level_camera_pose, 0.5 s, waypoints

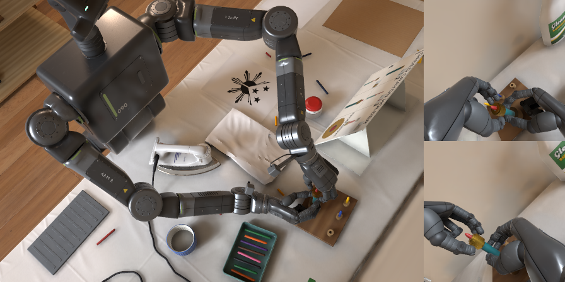R 141 1190 456, 91 0 43, 43 0 -91, 11, tips 15 33 124, 24 58 125, 6 59 125, -10 42 56, -22 42 51. L 146 1142 461, 1 100 3, -71 -1 70, 32, tips 15 -23 125, 24 -70 125, 6 -70 125, -10 -40 66, -21 -39 60. Base. Camera 1270, -12 86 49, 99 14 0
R535797364591500543543500409011t500500500i500500500m500500500r500500500l500500500 L536785365501600503429499570032t500500500i500500500m500500500r500500500l500500500 B500500500

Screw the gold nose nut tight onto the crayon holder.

R535797364591500542542500409000t502519493i498491497m500492496l501500500 L537785365499600501405500470032r500500499l499500499
